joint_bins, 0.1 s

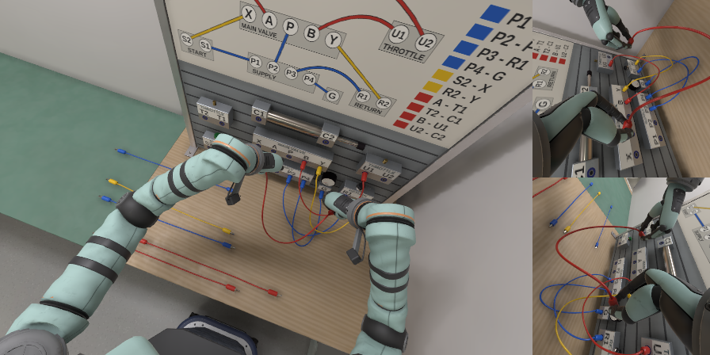R joints 67 37 -7 104 106 -132 26, 570 -175 243, 28 -18 -94, 48 88 -3, 2, tips 13 29 104, 14 49 105, 5 38 52. L joints 84 24 -25 93 83 -119 28, 602 23 274, 41 23 -88, -51 86 -1, 2, tips 12 -29 104, 13 -50 105, 5 -38 52. Torso joints 183. Base. Camera 265 -37 809, 50 8 -86, 33 -94 11

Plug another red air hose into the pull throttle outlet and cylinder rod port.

127 127 141 117 129 128 102 0 128 128 128 128 128 128 128 128 128 134 120 131 113 123 143 109 0 128 128 128 128 128 128 128 128 128 129 128 128 128
